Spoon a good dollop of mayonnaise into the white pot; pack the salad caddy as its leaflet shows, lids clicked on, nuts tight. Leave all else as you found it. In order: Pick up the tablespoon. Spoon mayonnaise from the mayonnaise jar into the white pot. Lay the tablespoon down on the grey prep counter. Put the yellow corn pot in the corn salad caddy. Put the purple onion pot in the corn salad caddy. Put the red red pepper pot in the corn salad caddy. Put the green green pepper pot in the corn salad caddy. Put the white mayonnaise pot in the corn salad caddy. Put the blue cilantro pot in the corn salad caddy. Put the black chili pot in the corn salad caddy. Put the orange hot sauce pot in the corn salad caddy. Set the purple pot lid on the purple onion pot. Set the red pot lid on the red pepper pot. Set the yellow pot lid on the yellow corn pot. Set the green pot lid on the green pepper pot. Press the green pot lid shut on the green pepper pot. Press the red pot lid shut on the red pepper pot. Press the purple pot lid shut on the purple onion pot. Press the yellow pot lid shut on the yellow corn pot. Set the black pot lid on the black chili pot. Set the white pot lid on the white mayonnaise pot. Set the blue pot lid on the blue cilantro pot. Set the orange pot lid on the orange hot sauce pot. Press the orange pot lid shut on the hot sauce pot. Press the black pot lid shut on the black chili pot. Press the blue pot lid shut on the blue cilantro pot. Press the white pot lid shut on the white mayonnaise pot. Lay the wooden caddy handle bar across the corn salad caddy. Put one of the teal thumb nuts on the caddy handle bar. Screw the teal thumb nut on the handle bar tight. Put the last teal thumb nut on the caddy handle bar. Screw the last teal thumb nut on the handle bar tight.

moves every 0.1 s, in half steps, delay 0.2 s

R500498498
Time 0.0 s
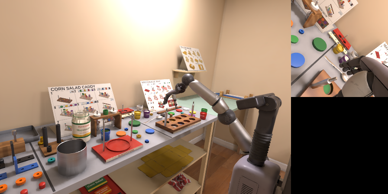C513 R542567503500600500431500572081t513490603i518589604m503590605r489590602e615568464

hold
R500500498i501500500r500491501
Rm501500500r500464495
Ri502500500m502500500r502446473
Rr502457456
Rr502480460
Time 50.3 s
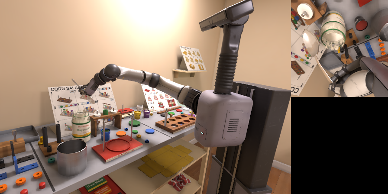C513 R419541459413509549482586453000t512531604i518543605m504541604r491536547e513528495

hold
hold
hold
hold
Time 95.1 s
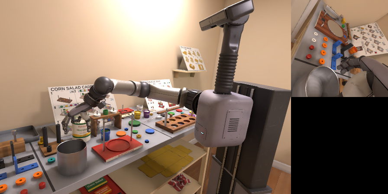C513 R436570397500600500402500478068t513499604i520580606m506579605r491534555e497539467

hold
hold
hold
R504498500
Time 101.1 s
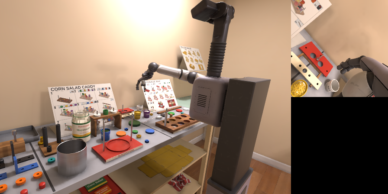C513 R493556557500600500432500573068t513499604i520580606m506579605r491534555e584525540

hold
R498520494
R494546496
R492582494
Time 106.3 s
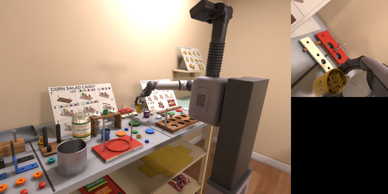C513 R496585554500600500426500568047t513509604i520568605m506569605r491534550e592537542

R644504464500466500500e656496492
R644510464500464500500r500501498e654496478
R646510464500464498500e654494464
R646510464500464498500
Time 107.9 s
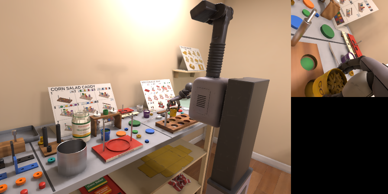C513 R556586540499600501403499524047t513509604i520568605m506569605r491536547e652532524

R498524500498500496500
R498542500
R498554500
R498556500
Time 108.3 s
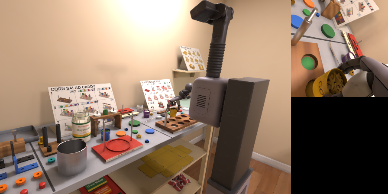C513 R556589540501600500403501524047t513509604i520568605m506569605r491536547e651533525

R498550500
R498536498
R500520498
R500508498
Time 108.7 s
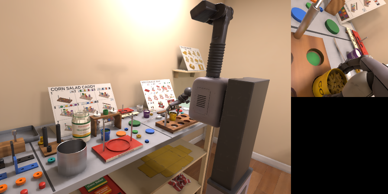C513 R556597540501600499403501524047t513509604i520568605m506569605r491536547e649534526

hold
hold
Rt500512499i499495500m500495500r500501500
Rt500504500i500498500m500498500r500501500
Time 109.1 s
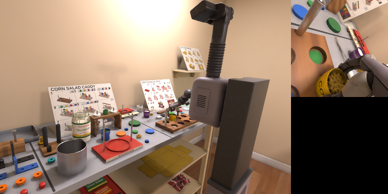C513 R556598540501600500403501524047t513509604i520568605m506569605r491536547e649534526

Rt500499500i500501500m500501500r500499500
Rt500498500i500502500m500502500r500499500
Rt500497500i500503500m500503500
Rt500496500i500504500m500504500
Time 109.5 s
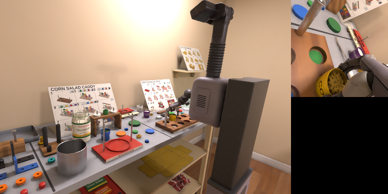C513 R556598540501600500403501524051t513507604i520570605m506571605r491535547e649534526

Rt500492500i500509500m500508500r500499504
Rr500498505
Ri500505500r500498505
Rr500500505
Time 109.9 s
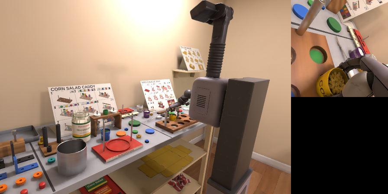C513 R556599540501600499403501524065t513500605i520578605m506578605r491534550e649534526

R498496498
R498476498
R494452500500502500500
R478428510500508500500
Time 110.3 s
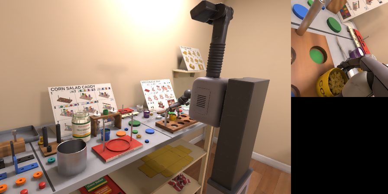C513 R556598540501600499403501524068t513498604i520580605m506579605r491534555e649534526

R454416522500514500500
R424436536500524500500
R400466548500532500500
R384492556500538500500
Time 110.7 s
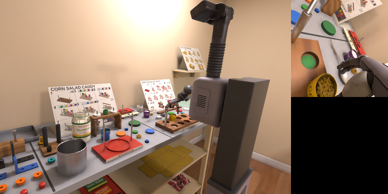C513 R552588542501600499404501528068t513498604i520580605m506579605r491534555e645533529

R376506560502542500500e374520558
R376510560502542500500e370526548
R376512558502542500500
R378512558502542502500
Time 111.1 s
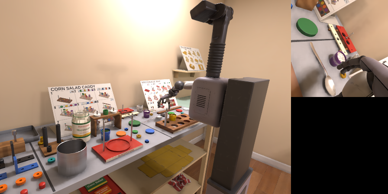C513 R534586552502600499412502548068t513498604i520580605m506579605r491534555e626535539

R384512556502540502500
R402510546502534502500
R426508534502526500500
R456504520
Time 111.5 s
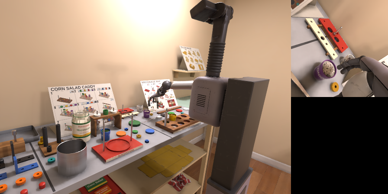C513 R515588562501600499425502566068t513498604i520580605m506579605r491534555e605537543

hold
R492500502
hold
hold
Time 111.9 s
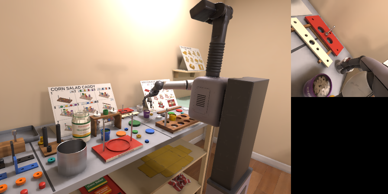C513 R508589565501600499431501572068t513498604i520580605m506579605r491534555e599537543

hold
hold
R502516498502500502500
R502534496e502520498
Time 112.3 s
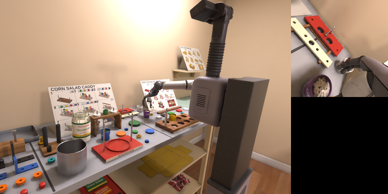C513 R507589565501600499431501573068t513498604i520580605m506579605r491534555e598537543

R502548496e504530496
R500552496500500502500e500528496
R500552498e498524496
R500546498e498522496
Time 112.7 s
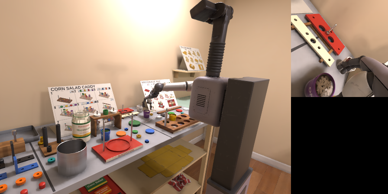C513 R507595565500600500431500573068t513498604i520580605m506579605r491534555e599541542

R500530498e498514498
R500516496
R500504498
hold
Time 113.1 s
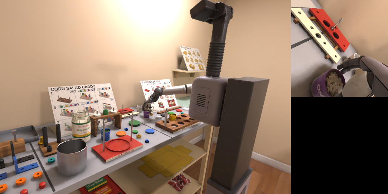C513 R507601565500600500431500573068t513498604i520580605m506579605r491534555e598544542

hold
Rt500505500i500496500m500496500
Ri500495500m500495500
Rt500505500i500495500m500495500
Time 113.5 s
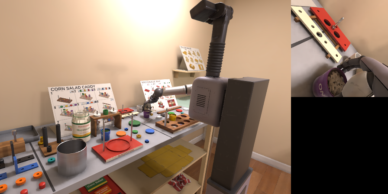C513 R507602565499600500431500573067t513499604i520579605m506579605r491534555e598544542

Rt500505500i500495500m500495500
Rt500505500i500495500m500495500
Rt500505500i500495500m500495500
Rt500505500i500495500m500495500
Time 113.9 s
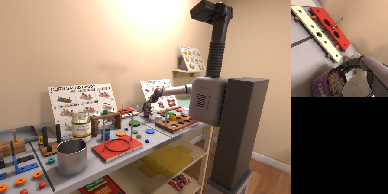C513 R508602565499600500431500573055t513505604i520573605m506573605r491534555e598544542

Rt499500500i500495500m499500500
Rt500503500i500499500m500499500
Rt500509500i500497500m500497500r500500499
Rt501515499i499495500m500494499r500500497
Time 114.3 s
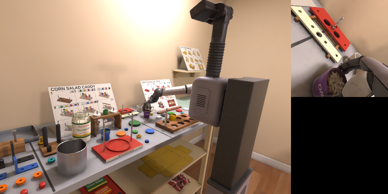C513 R508602565499600500431500573050t513506604i520569605m505570605r491534555e598544542

Rt501516499i499493500m500493499
R500494498t501515498i499492499m500492498
R502472498r500500498
R510450498500504500500r500500498
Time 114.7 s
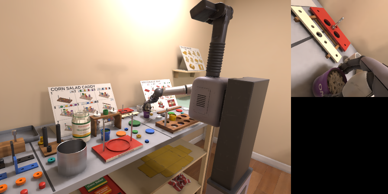C513 R508602565499600500431500573048t513509605i520569606m505569605r491534552e598544542

R544436498500514500500r500500498
R582440496500524500500
R618454498500534500500r500501498
R636470498500540500500
